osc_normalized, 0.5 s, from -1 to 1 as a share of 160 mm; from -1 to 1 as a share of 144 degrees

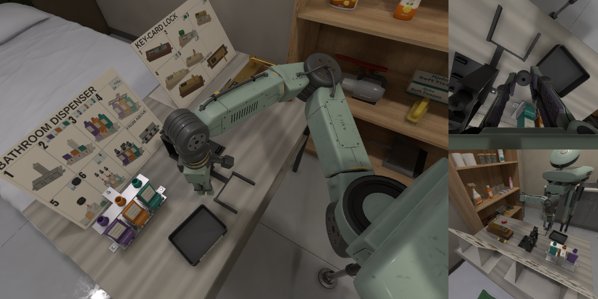R 554 176 893, 0 -1 -100, -76 65 0, 26. Base. Camera 258 271 1509, 48 -28 -83, -61 -79 -9

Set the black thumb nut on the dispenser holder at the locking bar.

[0.123, 0.192, 0.109, 0.003, 0.002, 0.315, 0.66, 0.000, 0.000, 0.000]
